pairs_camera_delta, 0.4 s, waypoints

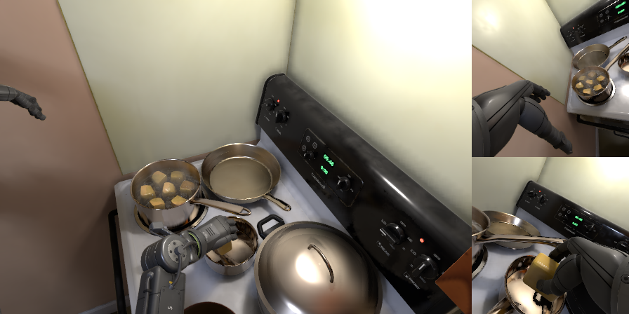R -44 189 705, 11 41 91, 77 -61 19, 34, tips 13 15 104, 17 61 105, 4 61 105, -11 58 103, -24 59 92. L -426 -57 553, -1 75 67, -42 60 -68, 81, tips 13 10 103, 18 -89 104, 3 -89 105, -11 -90 102, -24 -88 86. Camera 1646, 0 -75 -67

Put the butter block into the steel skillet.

R: position x=-8 y=-35 z=-23 rotation rx=-0.7 ry=+0.2 rz=-0.3 grip=-15 thumb thumb_x=-1 thumb_y=+7 thumb_z=-1 index index_x=+0 index_y=-2 index_z=-1 middle middle_x=+0 middle_y=+1 middle_z=-1 ring ring_x=+0 ring_y=-3 ring_z=+0 little little_x=+1 little_y=+0 little_z=+0 | L: position x=+0 y=+0 z=+0 rotation rx=+0.0 ry=+0.0 rz=+0.0
